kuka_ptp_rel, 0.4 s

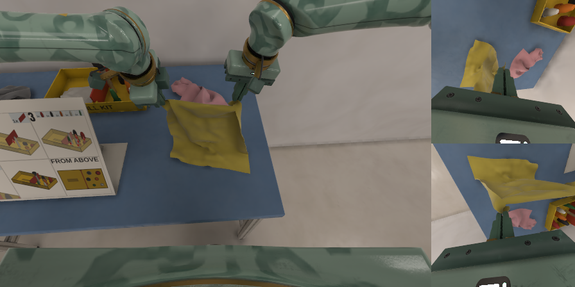R joints 109 24 -114 96 -98 66 -135, 495 -59 227, 14 22 -97, -9 97 21, 2. L joints 101 39 -103 114 98 -88 17, 480 142 229, 34 -3 -94, 94 5 34, 2. Torso joints 419. Base. Head 0 57. Camera 111 0 592, 54 0 -84, 0 -100 0

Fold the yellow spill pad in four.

R: PTP_REL {A1 -4.25, A2 -2.36, A3 -0.56, A4 -6.72, A5 -0.01, A6 -2.04, A7 -3.26}
R: GRIP(0.0)
L: PTP_REL {A1 -4.44, A2 -1.36, A3 -0.21, A4 -5.04, A5 -5.72, A6 3.42, A7 -3.40}
L: GRIP(0.0)
